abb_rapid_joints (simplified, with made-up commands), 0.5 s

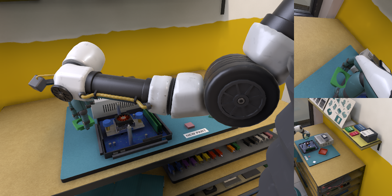R joints 25 -2 71 -25 -67 41, 573 -279 71, -1 0 -100, 80 -60 0, 49, tips 15 14 124, 23 79 125, 6 79 125, -10 42 56, -22 42 51. Torso joints 455. Base. Camera 233 118 356, 28 -86 -42, -96 -27 -7
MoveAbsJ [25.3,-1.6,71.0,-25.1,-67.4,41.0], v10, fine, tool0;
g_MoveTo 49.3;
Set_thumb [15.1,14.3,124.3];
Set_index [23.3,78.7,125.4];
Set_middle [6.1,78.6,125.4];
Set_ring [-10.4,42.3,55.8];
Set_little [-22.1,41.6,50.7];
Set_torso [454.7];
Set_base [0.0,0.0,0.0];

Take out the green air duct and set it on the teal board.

MoveAbsJ [29.3,-1.9,56.2,-26.6,-56.3,43.4], v150, fine, tool0;
g_MoveTo 34.4;
Set_thumb [16.2,27.6,122.6];
Set_index [22.8,71.9,124.7];
Set_middle [5.7,70.7,123.4];
Set_ring [-10.6,42.6,55.7];
Set_little [-21.4,41.6,51.4];
Set_base [-0.1,0.0,0.0];
